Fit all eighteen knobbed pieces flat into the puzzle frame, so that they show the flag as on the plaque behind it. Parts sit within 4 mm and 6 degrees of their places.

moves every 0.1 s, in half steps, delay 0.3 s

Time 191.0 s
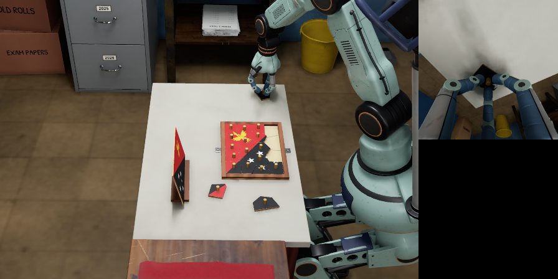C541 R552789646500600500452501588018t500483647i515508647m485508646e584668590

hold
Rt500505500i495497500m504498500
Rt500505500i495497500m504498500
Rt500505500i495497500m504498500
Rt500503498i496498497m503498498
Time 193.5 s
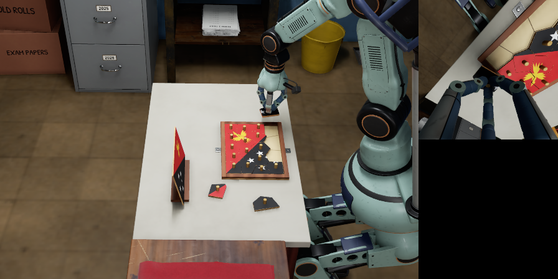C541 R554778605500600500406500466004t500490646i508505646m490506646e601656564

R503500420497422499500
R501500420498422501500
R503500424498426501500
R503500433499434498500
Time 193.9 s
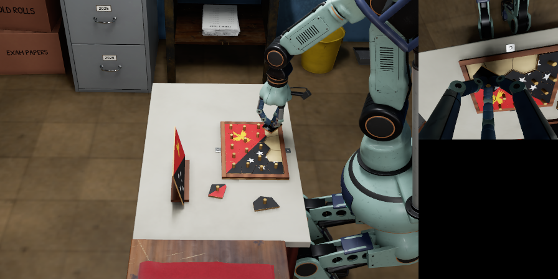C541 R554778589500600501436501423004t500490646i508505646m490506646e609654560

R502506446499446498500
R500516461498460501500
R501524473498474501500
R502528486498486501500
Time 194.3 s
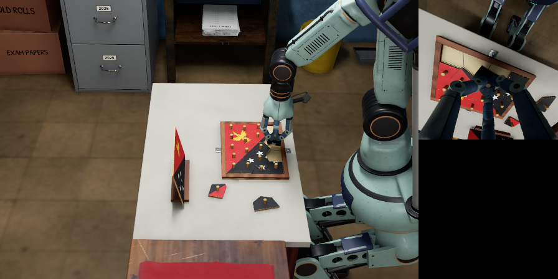C541 R555778573500600501486501401004t500490646i508505646m490506646e615653560

R499526494
R499520498
R500512500499500498500
R500506500
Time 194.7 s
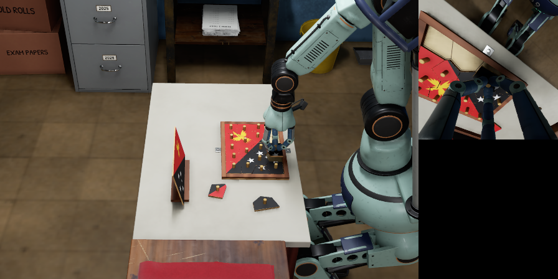C541 R555782567500600500509500400004t500490646i508505646m490506646e612654561

R500502500500500500500
hold
Ri485492491m516491490
hold
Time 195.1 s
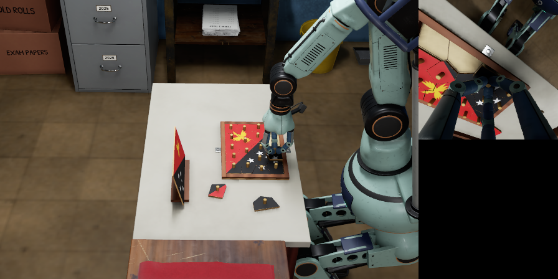C541 R555785567501600500509500400004t500490646i508505646m490506646e608654562

hold
hold
R502502499500504500500
R502506499500508500500
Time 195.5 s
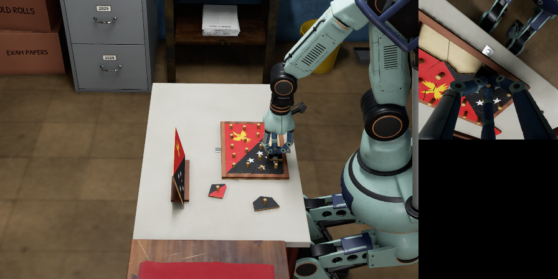C541 R555785567500600500509500400004t500491646i508505646m490506646e608654562

R500508500
R500508500
R499508498
R499506498
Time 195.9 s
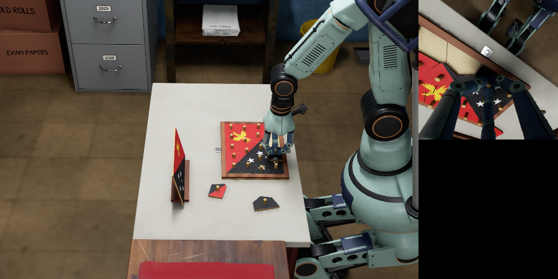C541 R555786566500600500506500400004t500491646i508505646m490506646e608654562

R499504498
R502504499
hold
R500502500
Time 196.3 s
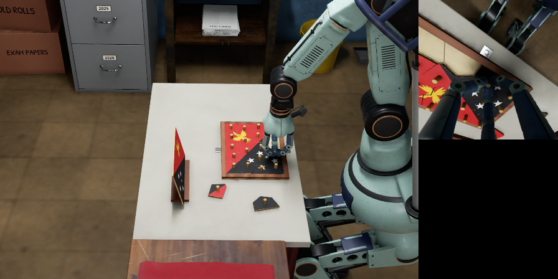C541 R555788566501600500506500400004t500491646i508505646m490506646e606655562

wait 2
Rt500509495i488494493m512493492
Rt500503499i496498498m504497498
Rt500499500i501500500m499501500
Rt500497500i503502500m497502500
Rt500495500i504502500m496502500
Rt500494500i505503500m495503500
Rt500496500m498501500
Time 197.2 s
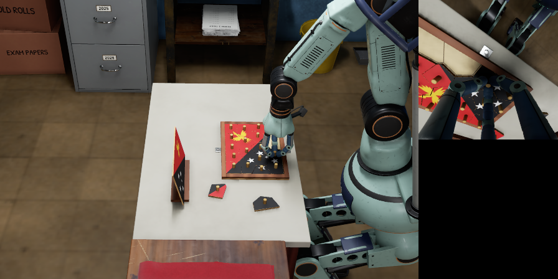C541 R555788566500600500506500400007t500489646i510505647m489506646e606655562

hold
R500498500
R500488500
R499474498
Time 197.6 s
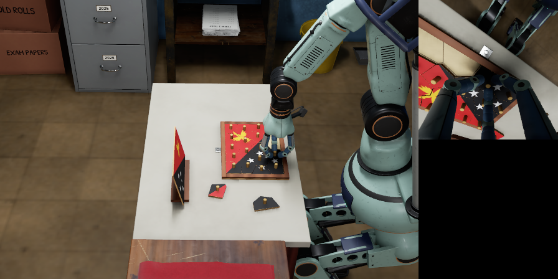C541 R555788566501600500506500400017t500483646i514508646m485509646e606655562

R498464490500506500500m500500501
R495460478500514500500
R490466458500526500500
R485476437500536500500
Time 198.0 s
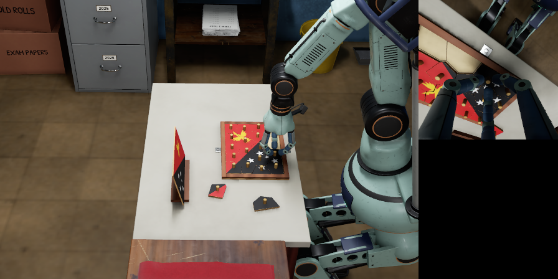C541 R555785566500600500506500400018t500483646i515508646m486508646e609654562

R479488415500548500500
R476496397498558501500
R475502391497562499500
R476502392497564499500
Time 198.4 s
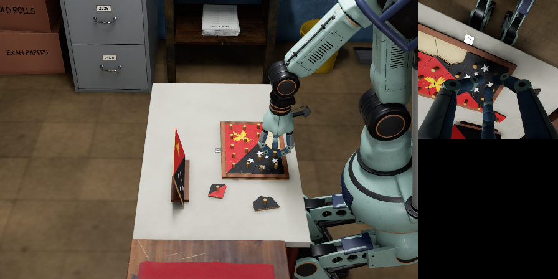C541 R552778555500600501483501401018t500483646i515508647m485508647e614653563

R478504402498558501500
R481508414498550501500
R485516437498536501500
R488520455497526499500
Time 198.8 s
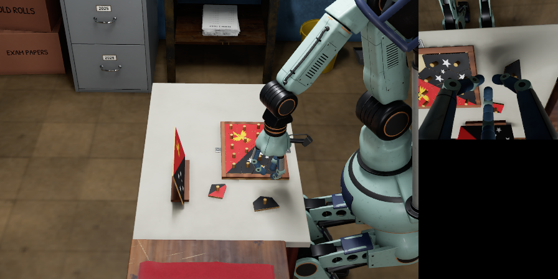C541 R547778532500600501441501419018t500483646i515508647m485508647e604655562

R494516472497516499500
R496510486498508501500
hold
hold
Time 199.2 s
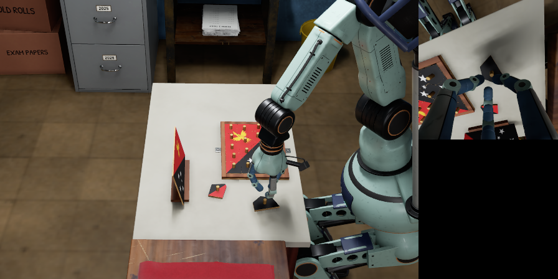C541 R544781520501600501423501436018t500483646i515508647m485508647e595658557

R500500500
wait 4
R500510500
R499520498
R499526498
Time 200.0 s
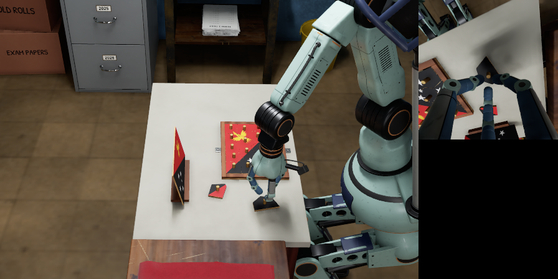C541 R544782519500600500422500438018t500483646i515508647m485508647e594659556

R500528500
R500524500
R500516500500502500500
R503508501
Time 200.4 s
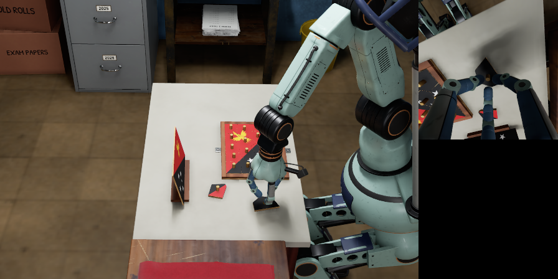C541 R544785518500600500422500438018t500483646i515508647m485508647e592660554

hold
R500500500
hold
Rt500504500i496498500m505497500
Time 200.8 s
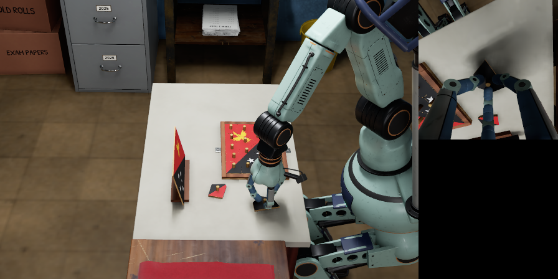C541 R544789519500600500421501438018t500483646i515508647m485508647e589661553

hold
Rt500504500i496498500m505497499
Rt500504500i496497500m505497499
Rt500504500i496497500m505497500
Rt500501500i499499500m501499500
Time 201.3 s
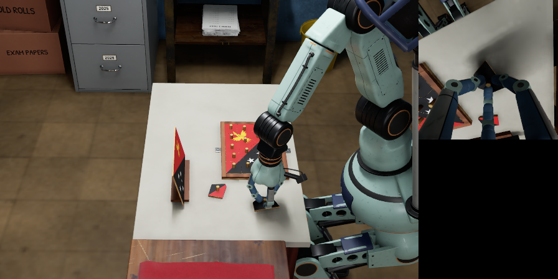C541 R544789519500600500421500438014t500485646i513508647m487507647e589661553

Rt500505497i493496495m507496495
Rt500510494i487493491m513493491
R500500500t500513493i484491489m516491489
R500488500
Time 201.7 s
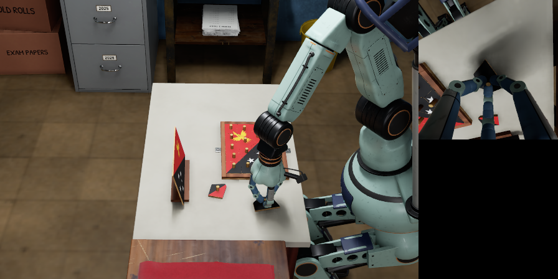C541 R544789519500600500421500438007t500488647i510506648m491505648e589661553

R501474502500498500500t500511494
R502464510500494500500
R503460521500488500500
R506462539500476500500
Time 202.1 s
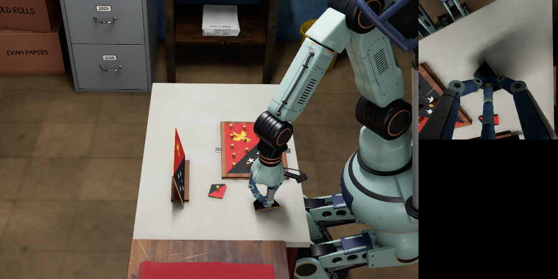C541 R544788519500600500421500438004t500489646i509505646m492505646e590660553

R510468557500464500500
R513482578500454500500
R517494591502446499500
R517500596502442499500
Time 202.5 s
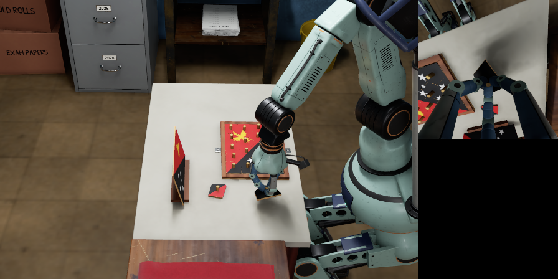C541 R545780523500600500428500431004t500489646i509505646m492505646e597657558

R517500596502440499500
R518500597503440501500
R518500599503440501500
R517500600502440499500
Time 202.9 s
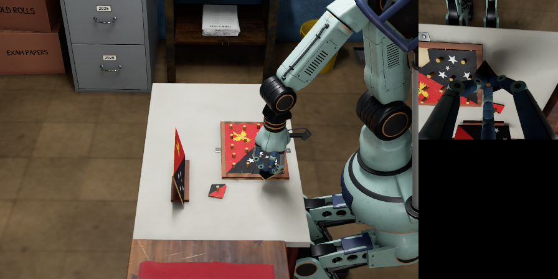C541 R548778539500600500454500411004t500489646i509505646m492505646e607655563

R515500596502442499500
R515500587502448499500
R514502575502454499500
R511512559503464501500
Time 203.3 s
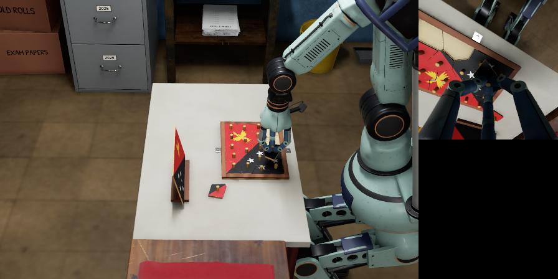C541 R552778562500600499503499400004t500489646i509505646m492505646e613653562

R507522541503476501500
R504528524502486499500
R501528513502492499500
R501524506
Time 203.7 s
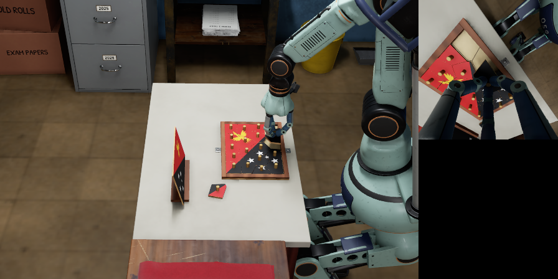C541 R554778577500600499533499406004t500489646i509505646m492505646e612654559

R501516502
R500508500
hold
hold
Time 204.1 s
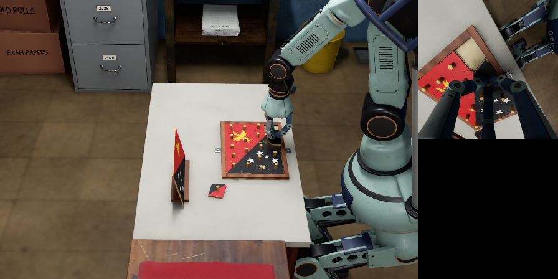C541 R555784582500600500543500410004t500489646i509505646m492505646e607655561

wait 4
R500504500
R499508498500502500500
R499508498
R500508500
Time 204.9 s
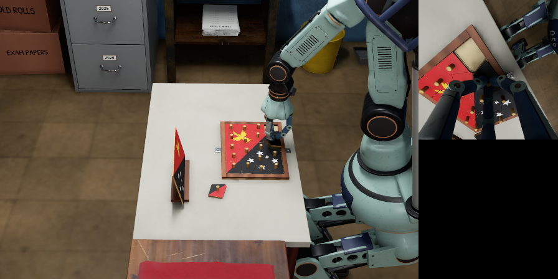C541 R555785582500600500542500409004t500489646i509505646m492505646e606655561

R501508497
R501506497
R499504498
R500504500i486492491m515491490
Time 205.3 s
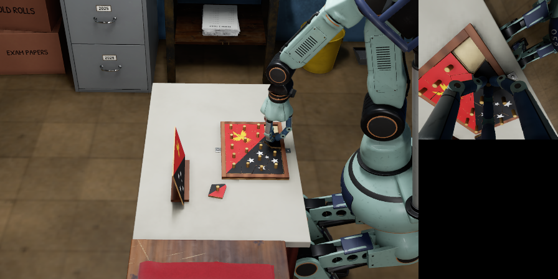C541 R555787582500600500542500409004t500489646i509505646m492505646e604655562

hold
hold
Rt500509496i489494494m511493493
Rt500503499i496498498m504497498
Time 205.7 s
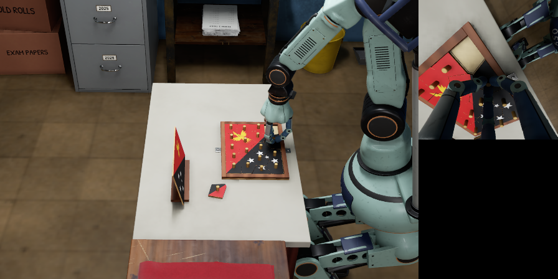C541 R555788582500600500542500409004t500490646i509505646m492504646e603655562

Rt500499500i501500500m499501500
Rt500497500i503502500m497502500
Rt500496500i504502500m497502500
hold
Rm497502500
Rt500499500i501501500m497502500
R500498500t500499500
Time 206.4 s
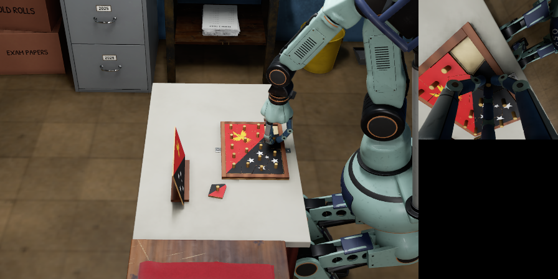C541 R555788582500600500542500409012t500485646i513507646m489506646e603655562

R500488500t500499500
R497474499t500499500i501500500
R492464493
R486460484
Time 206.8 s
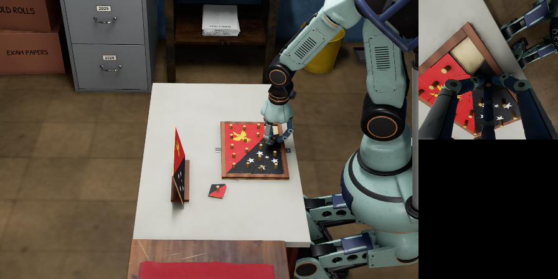C541 R555788582500600500542500409016t500484646i514508646m486508646e604655562

R474466468500498500500
R460476454
R446488439499496498500
R439496427
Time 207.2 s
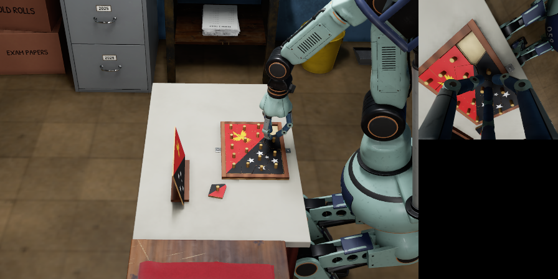C541 R553780579500600500542500409017t500483646i515508646m486508646e609654560

R434500422498496501500
R432500423498496501500
R432502423498496501500
R434502422498496501500
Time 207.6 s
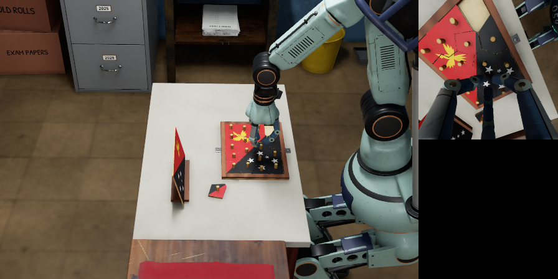C541 R541777565501600501544500410017t500483646i515508646m486508646e605655562

R434500422498496501500
R435500424499496503500
R441504432
R449508440498498501500
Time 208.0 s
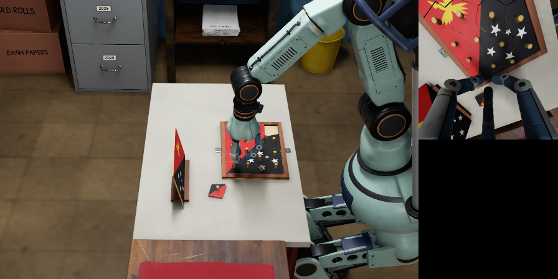C541 R527778548501600501547500412017t500483646i515508646m486508646e593659560

R460514454498498501500
R473518468498498501500
R485516481
R491510491
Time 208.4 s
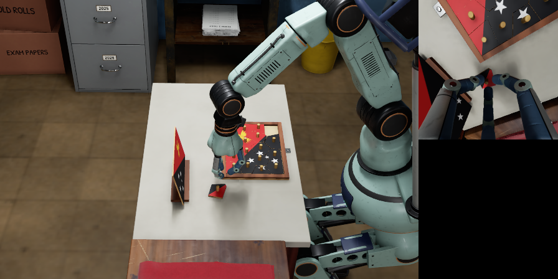C541 R515778536501600501549500413017t500483646i515508646m486508646e582664556

R497504497
hold
hold
hold
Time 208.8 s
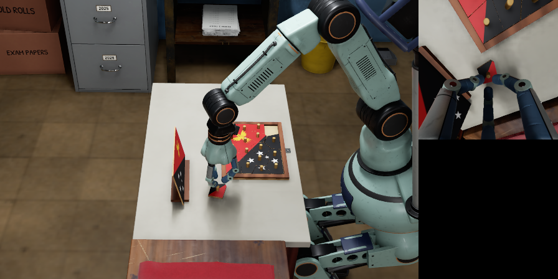C541 R511782531501600500549500413017t500483646i515508646m486508646e577667553

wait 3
R500510500
R500520500
R501528502
R501530502
R500524500
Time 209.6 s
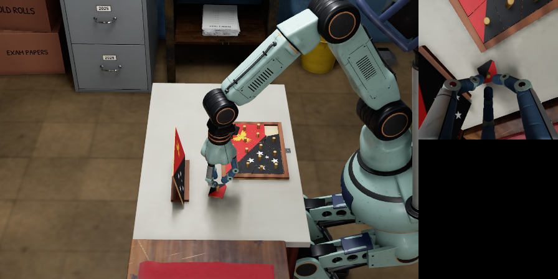C541 R511782531500600500549500413017t500483646i515508646m486508646e577667553

R500516500
hold
R500502500
hold
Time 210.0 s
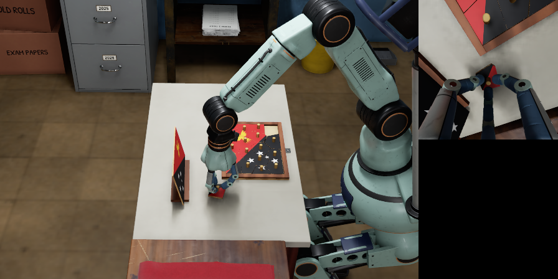C541 R511788531500600500549500413017t500483646i515508646m486508646e574669552

hold
Rt500504500i496498500m504498500
hold
Rt500505500i496498500m504497500
Rt500504500i496498500m504497500
Rt500504500i496498500m504497500
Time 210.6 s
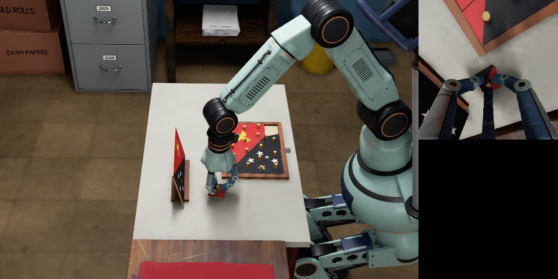C541 R511789531500600500549500413016t500484646i514508646m486508646e573670552

Rt500501500i499500500m501499500
Rt500505497i493496496m507496496
Rt500510494i487493491m513493491
Rt500513493i484491489m516491489
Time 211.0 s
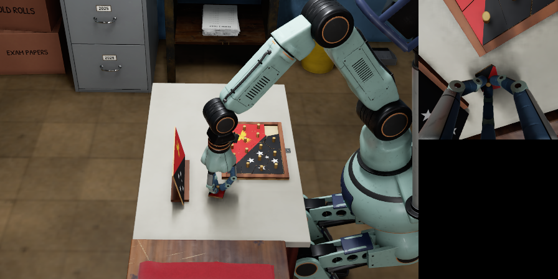C541 R511789531500600500549500413007t500489647i510506647m490506647e574670552

hold
R500494500t500511494
R500482500
R501468502500504500500
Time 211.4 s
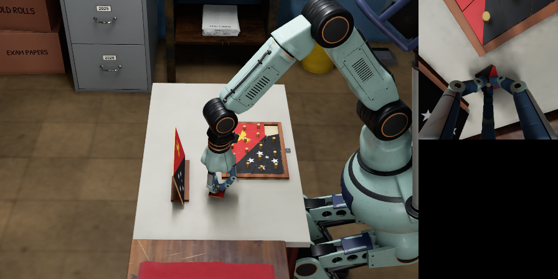C541 R511789531500600500549500413004t500490646i509505646m492505646e574670552

R506460508500510500500
R513460520500524500500
R522464534500542500500
R532474547500560500500
